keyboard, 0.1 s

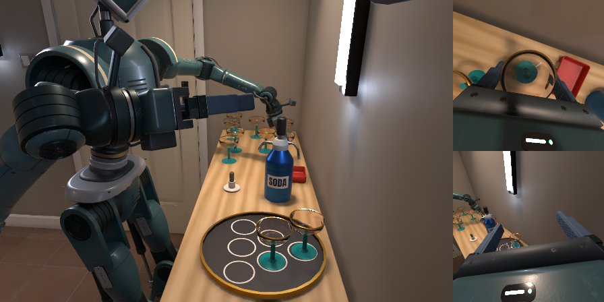R -13 108 436, 81 7 58, 57 -28 -77, 110. L 254 470 1313, 40 92 1, -1 1 -100, 91. Base. Camera 588, 0 37 93, 100 1 0

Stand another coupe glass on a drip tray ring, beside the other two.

L> a14 r15 s9 e2 x6
